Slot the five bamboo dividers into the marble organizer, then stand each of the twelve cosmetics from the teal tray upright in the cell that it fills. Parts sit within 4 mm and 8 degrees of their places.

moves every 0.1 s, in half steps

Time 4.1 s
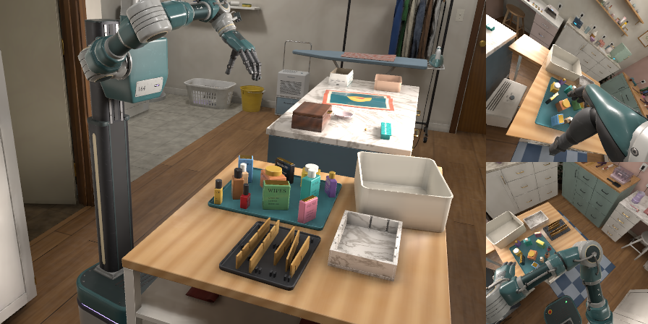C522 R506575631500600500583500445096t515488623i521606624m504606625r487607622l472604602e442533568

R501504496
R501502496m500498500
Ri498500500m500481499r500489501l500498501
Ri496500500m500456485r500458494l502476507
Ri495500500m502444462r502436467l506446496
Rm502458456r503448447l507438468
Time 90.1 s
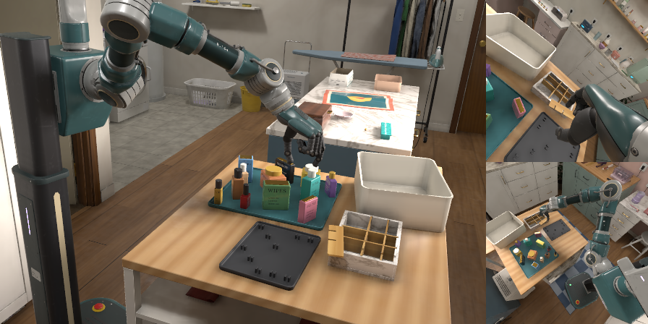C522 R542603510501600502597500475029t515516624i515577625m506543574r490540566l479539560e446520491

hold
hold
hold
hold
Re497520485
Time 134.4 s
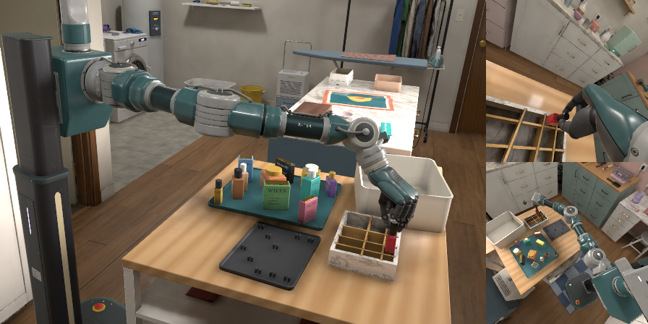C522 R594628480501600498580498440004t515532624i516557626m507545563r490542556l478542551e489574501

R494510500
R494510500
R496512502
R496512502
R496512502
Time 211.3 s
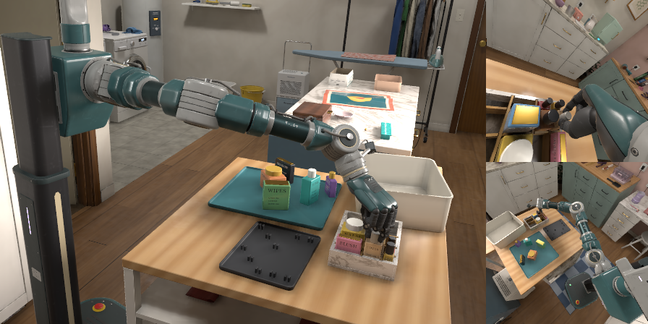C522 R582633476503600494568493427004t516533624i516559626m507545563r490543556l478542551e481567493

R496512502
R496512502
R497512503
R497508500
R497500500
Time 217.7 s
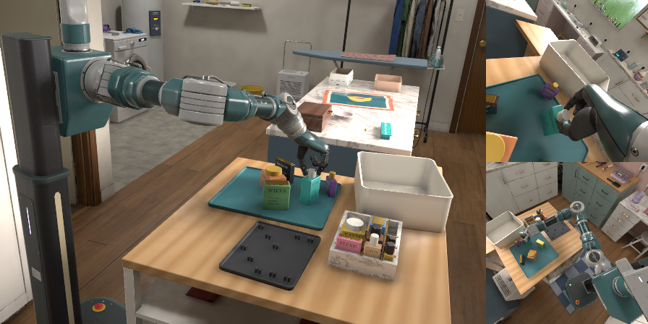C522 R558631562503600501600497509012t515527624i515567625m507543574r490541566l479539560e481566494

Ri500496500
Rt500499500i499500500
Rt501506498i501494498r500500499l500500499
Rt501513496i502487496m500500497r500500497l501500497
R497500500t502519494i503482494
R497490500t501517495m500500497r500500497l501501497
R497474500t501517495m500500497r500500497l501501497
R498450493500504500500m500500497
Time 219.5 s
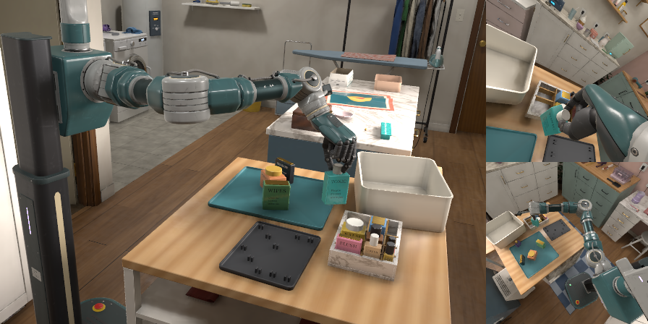C522 R567609515503600499577497436009t515530624i516563625m507544563r490542556l478541551e473562487

R518500381497560500500
R517500394497554500500
R513500411498544499500
R508504441498530499500
R503508469498518499500
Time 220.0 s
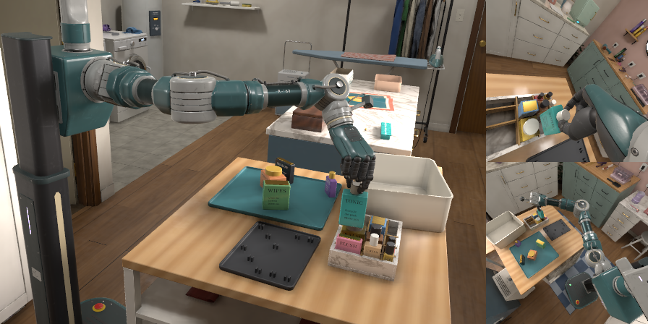C522 R571610490502600498543497410009t515530624i516563625m507544563r490542556l478541551e477563490

R501506490
hold
R497500500
hold
hold
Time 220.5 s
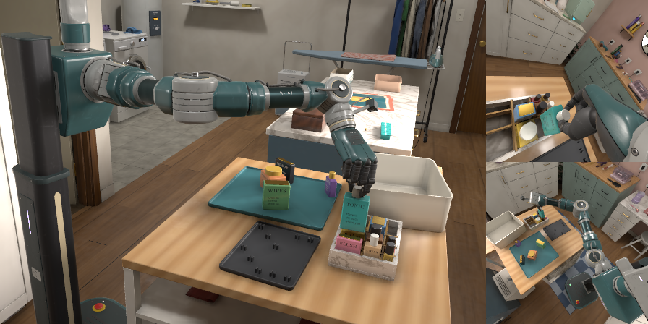C522 R572610488503600497540496408009t515530624i516563625m507544563r490542556l478541551e478563490

R497504503501502498500
R496510505
R497514503501502498500
R497516500
R497526500t502518495m500501500r500501499
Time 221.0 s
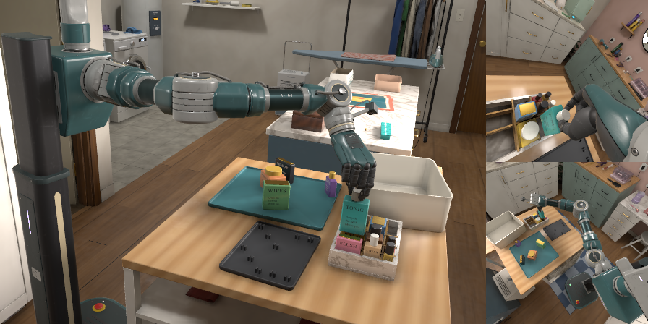C522 R572613488503600498539497408009t515530624i516563625m507544563r490542556l478541551e478564490

R497534503
R497530503
R499520502
hold
R497502500
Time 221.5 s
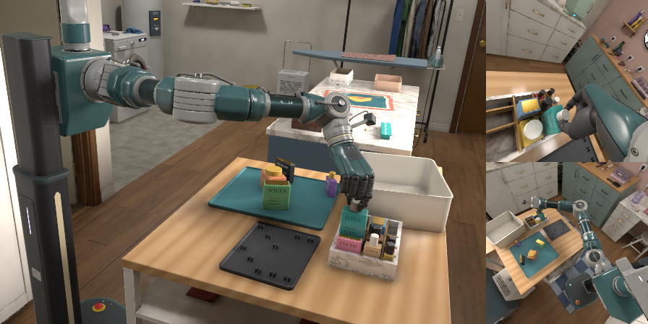C522 R572619488503600498539497408009t515530624i516563625m507545563r490543556l478541551e478564491

hold
hold
R496502502
R496506502
R496510502500498500500
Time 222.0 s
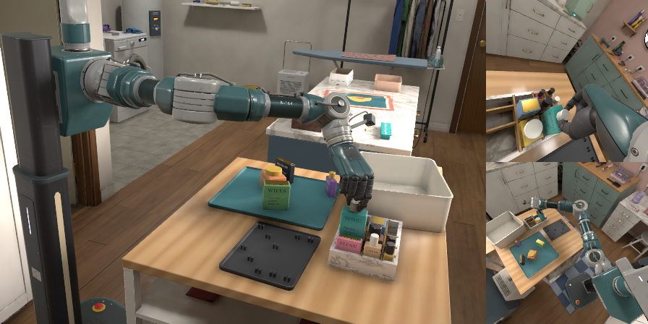C522 R572620489503600498539497408009t515530624i516563625m507545563r490543556l478541551e478564491

R499512502
R497512500
R497512500
R497512500
R499512502
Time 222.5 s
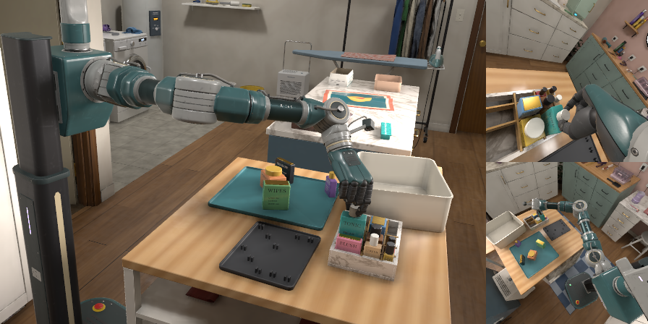C522 R572623489503600498539497408009t515530624i516563625m507545563r490543556l478541551e478564491

R499512502
R497512500
R497510500
R496510502
R497512503
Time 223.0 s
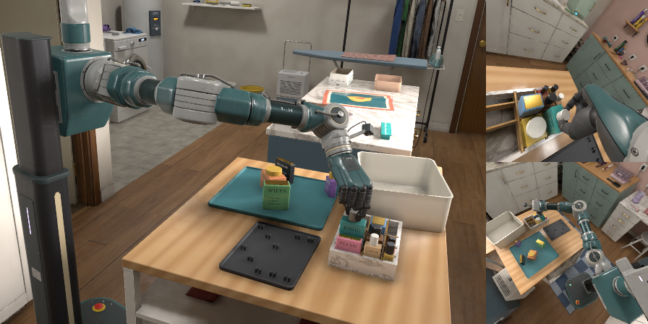C522 R572626488503600498539497408009t515530624i516563625m507545563r490543556l478541551e479564491

R497512500
R497512500
R497510500
R499510502
R499512502
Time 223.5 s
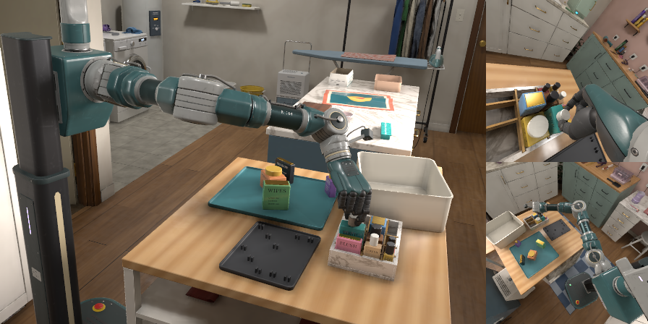C522 R572629489503600498539497408008t515531624i516563625m507545563r490543556l478541551e479564492

R497512500
R497498500
Rt504516495i502486496
R502500501
Rt501508497i501492497
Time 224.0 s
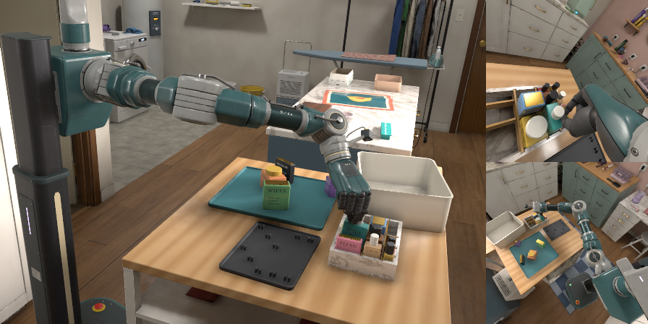C522 R571629488503600498539497408000t515542621i517553622m507545563r490543556l478541551e479564492

Rt502509497i502491497
hold
R499500502t502509497i502490497
Rt502510497i501489496
hold
Rt502512496i502489495
Ri502488495
hold
Rt502509496i501491496m500499501r500500501l500500501
Rt501498500i500502500m500499504r500499504l500500503
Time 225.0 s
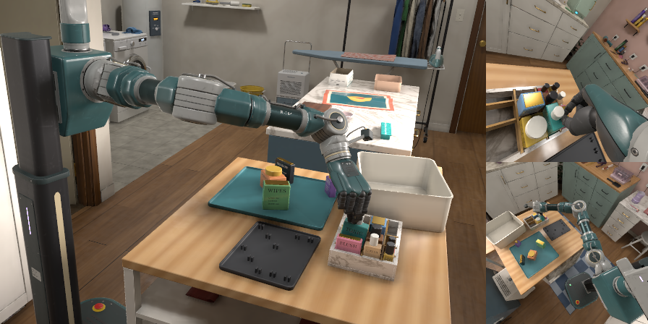C522 R571629488503600498539497408000t514542622i517552623m507545563r490543556l478541551e479564491

Rt501485502i499515502m499499508r500498509l501498507
Rt500481502i498519502m499499509r500499506l500499505
Rt501481502l500499503
Rt501487501r500500502l500500502
Rt501497500m500500502r500499503
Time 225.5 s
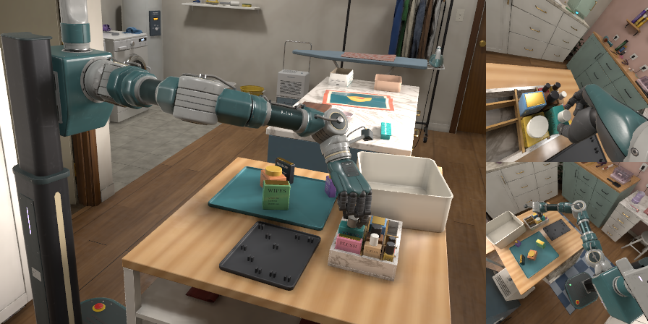C522 R572629488503600498540497408020t515522624i515571625m506544573r490541563l478540557e479564492

Rt500501500r500500502
R497494500r500500501l500500501
R497484503t500502500
R498464506t500494500i500506500
R495438509500498500500t500491500i500509500l501499501
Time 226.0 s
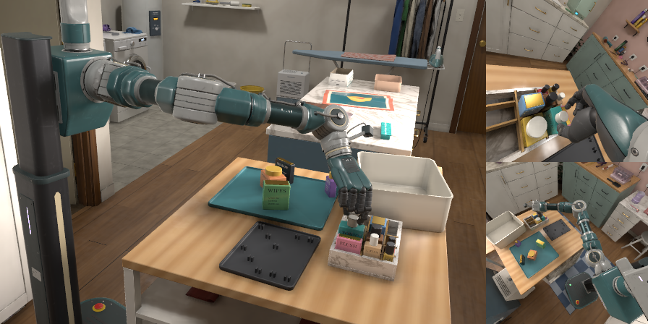C522 R572626489503600498539497408021t515522624i515573626m506543574r490541566l478540559e479564491

R486420525500492500500
R473410550500482500500
R459420578502470501500
R451438600502462501500
R445462613500456503500
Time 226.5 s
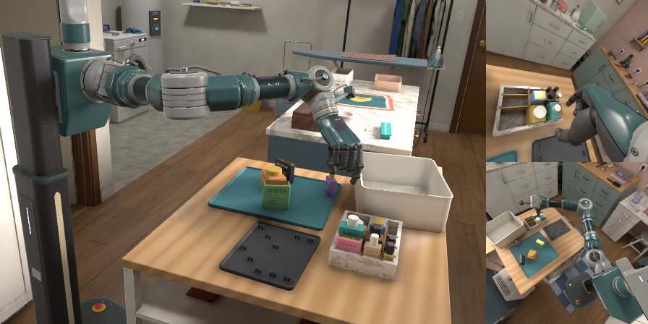C522 R564605504504600499557497418033t515514624i515580625m506544574r490541566l479539560e472560487

R442484619500454503500i500499500e484500488
R442498619502454501500e492508493
R442504619502456501500
R442504619500456503500
R443504622500454503500
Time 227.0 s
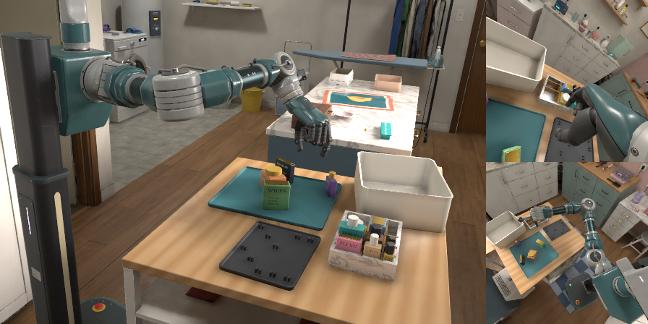C522 R549603534503600500584498446033t515514624i515580625m506544574r490541566l479539560e470561485

R443504622502454501500
R442504619502454501500
R444502618500454503500
R444502618500456503500
R442502619500456503500
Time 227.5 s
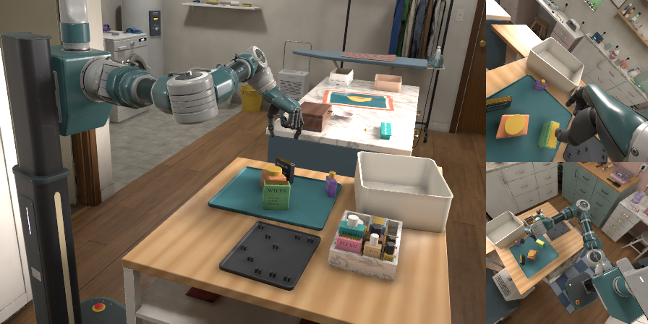C522 R535603565501600500599499484033t515514624i515580625m506544574r490541566l479539560e478563491

R441502618500456503500
R445502611500456500500
R450502602500460500500
R461502580502470501500
R475500547502482501500
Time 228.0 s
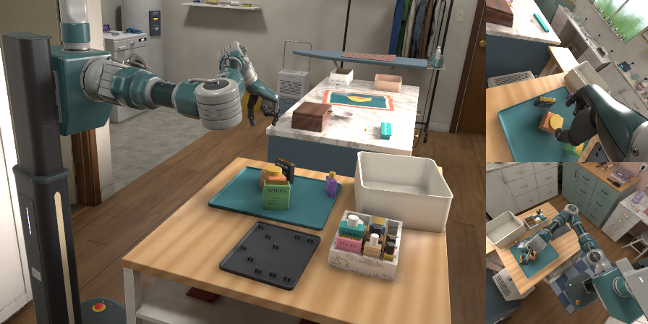C522 R522603592500600500598500520033t515514624i515580625m506544574r490541566l479539560e491569504

R486500520500492500500
R493500505
hold
hold
B498500501
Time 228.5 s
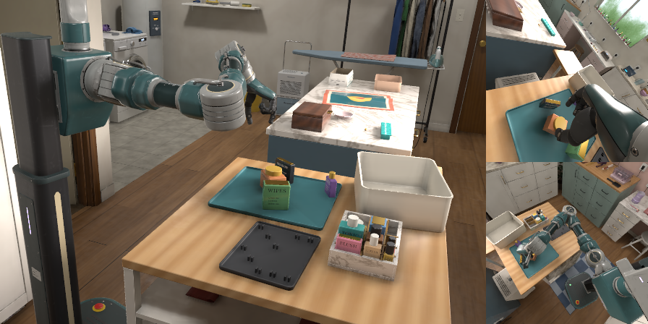C522 R520603594500600500597500523033t515514624i515580625m506544574r490541566l479539560e492570506

B494500506
R496500499 B487501514
B479501523
B472501530
B466500537
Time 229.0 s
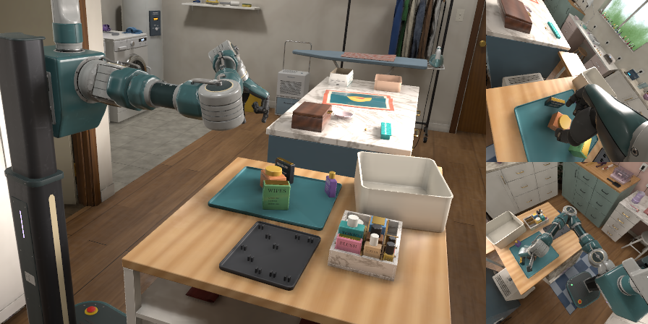C522 R514603596500600500596500529033t515514624i515580625m506544574r490541566l479539560e491570506

B460500543
B454500550
B448500556
B444499561
B440499565
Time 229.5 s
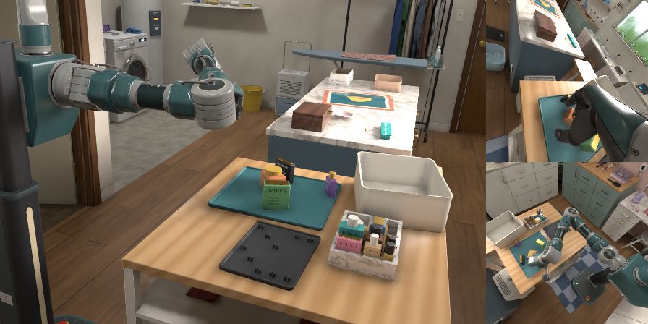C522 R492603600500600500589500546033t515514624i515580625m506544574r490541566l479539560e486570507

B436499569
B433499573
B431498575
B430498577
B429498577
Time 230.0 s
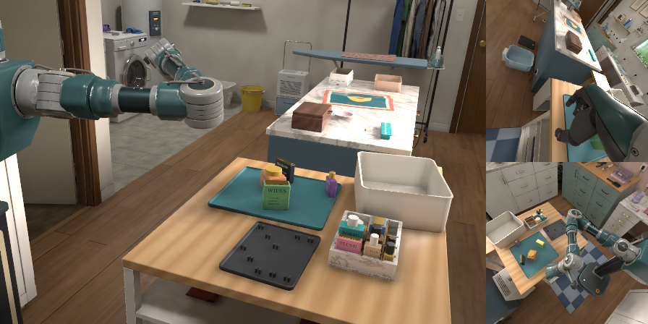C522 R461603599500600500574500568033t515514624i515580625m506544574r490541566l479539560e480570507

B429498577
B429498577
B430498576
B433499573
B436499570
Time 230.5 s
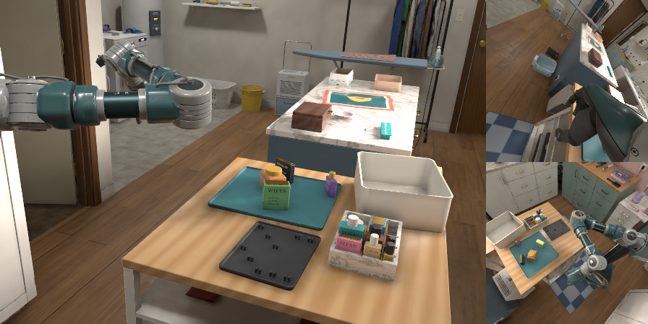C522 R431603589500600500552500585033t515514624i515580625m506544574r490541566l479539560e473570506

B440499566
B443499562
B448500556
B453500551
B459500545
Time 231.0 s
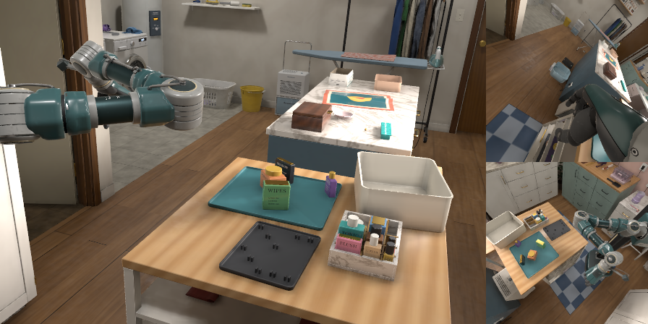C522 R409603575500600500533500595033t515514624i515580625m506544574r490541566l479539560e469570504

B465501538
B472501531
B479501523
B485500516
B492500508
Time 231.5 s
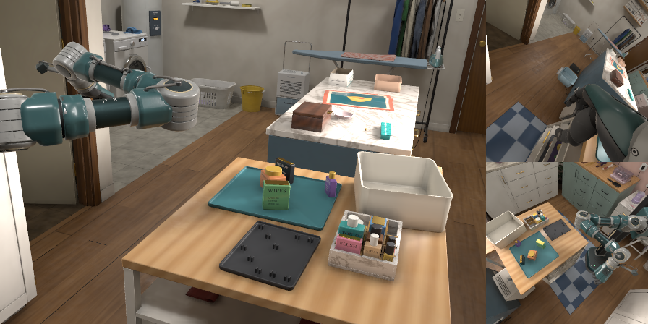C522 R400603567500600500523500597033t515514624i515580625m506544574r490541566l479539560e466570502

B497500503
B497500502
B494499503
B489499505
B486498507
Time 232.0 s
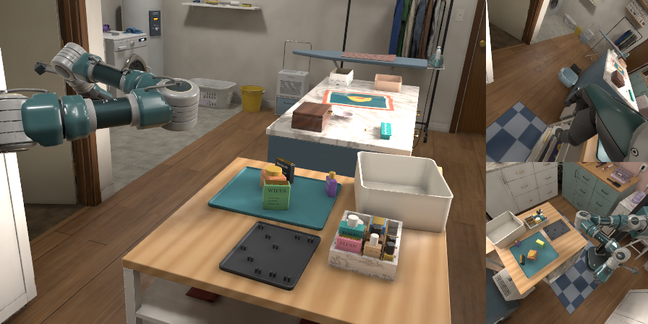C522 R399603565500600500521500598033t515514624i515580625m506544574r490541566l479539560e467570501

B482497509
B479497510
B476496512
B473496513
B469495515
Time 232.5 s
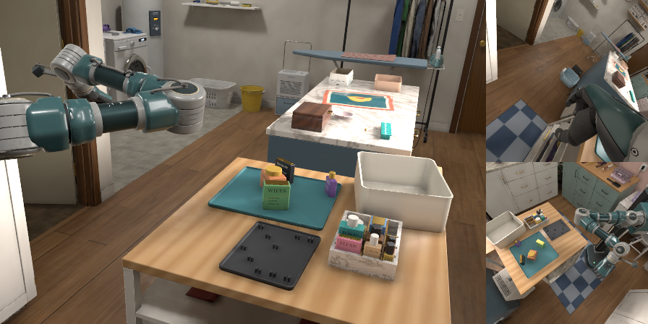C522 R401603557500600500517500598033t515514624i515580625m506544574r490541566l479539560e471570496

B466495516
B463494519
B460494520
B457493521
B455492522
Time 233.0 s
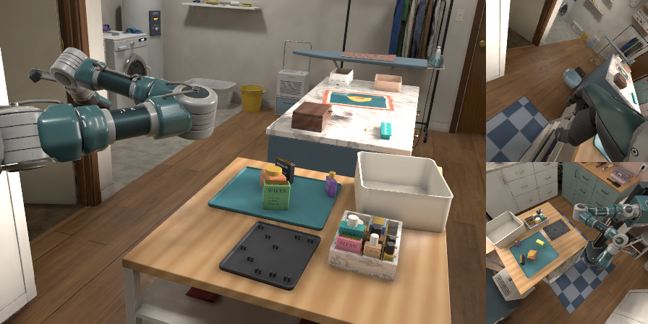C522 R404603543500600500511500599033t515514624i515580625m506544574r490541566l479539560e478570487

B452492524
B449492525
B447491526
B444490528
B441489530
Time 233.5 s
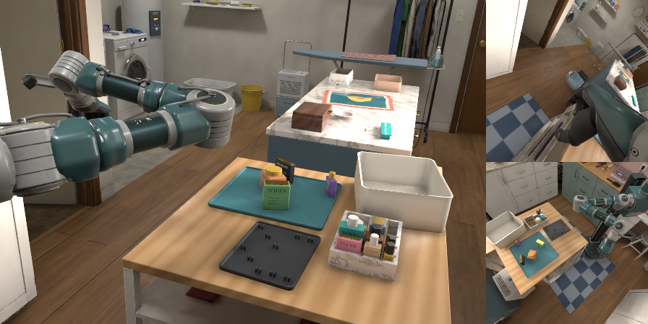C522 R409601522500600501502499600033t515514624i515580625m506544574r490541566l479539560e489570476

B440489530
B439490530
B436490532
B434489533
B431488535
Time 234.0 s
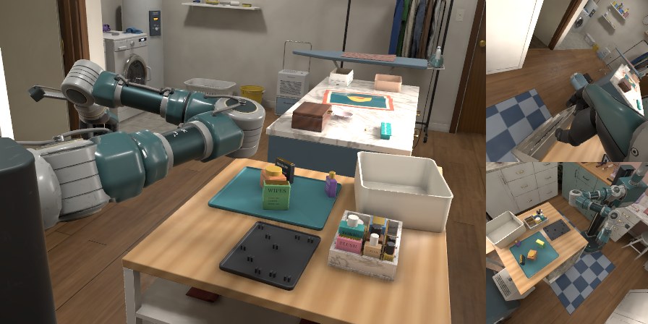C522 R419602503500600501491499600033t515514624i515580625m506544574r490541566l479539560e502571464

B430487535
B429488534
B429488534
B429487534
B429486534
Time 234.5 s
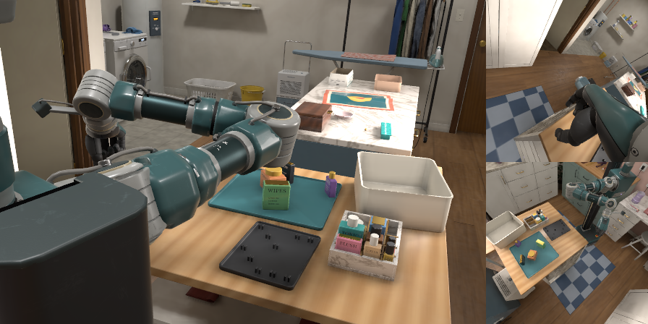C522 R429603480501600501477499597033t515514624i515580625m506544574r490541566l479539560e522570451

B427486536
B425487537
B424487538
B424487538
B425487538
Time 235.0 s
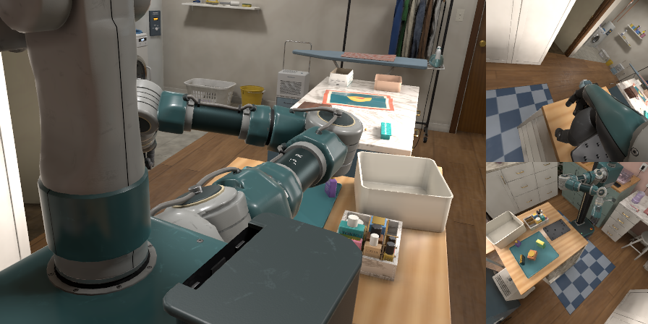C522 R449602459500600501465499594033t515514624i515580625m506544574r490541566l479539560e546568440

B425487537
B425487537
B425487537
B426487537
B427487536
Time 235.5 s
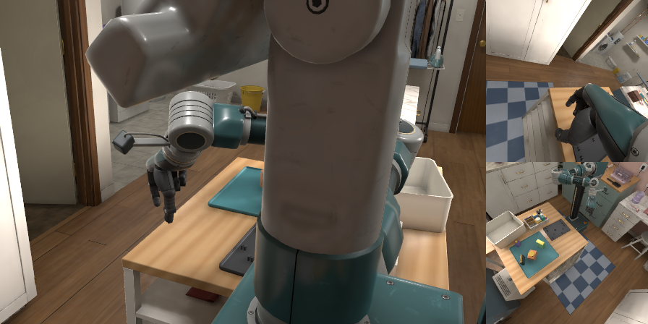C522 R469602440500600501453499588033t515514624i515580625m506544574r490541566l479539560e567568434

B428487536
B429487535
B430488535
B431488534
B433489533
